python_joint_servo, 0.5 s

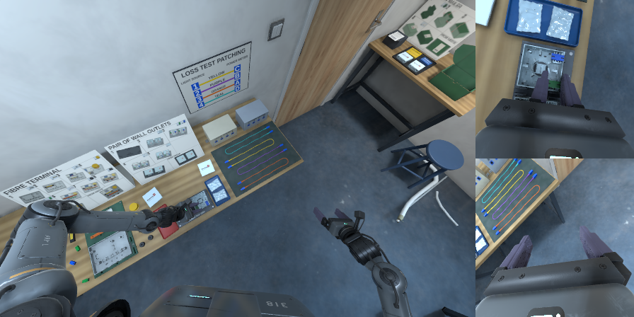R joints -48 24 23 118 -34 -23 -137, 291 -392 220, 63 12 -77, 3 -99 -14, 94. L joints 40 51 -124 89 15 -9 -128, 275 232 47, 31 -45 -84, -83 -56 0, 26. Torso joints 688. Base. Camera 216 4 995, 36 3 -93, 8 -100 0
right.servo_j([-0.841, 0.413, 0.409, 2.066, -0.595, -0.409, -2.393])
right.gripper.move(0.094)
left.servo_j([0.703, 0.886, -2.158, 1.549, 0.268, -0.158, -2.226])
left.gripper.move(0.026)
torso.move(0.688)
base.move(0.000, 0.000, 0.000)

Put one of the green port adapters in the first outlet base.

left.servo_j([0.687, 0.875, -2.155, 1.529, 0.291, -0.152, -2.234])
left.gripper.move(0.014)
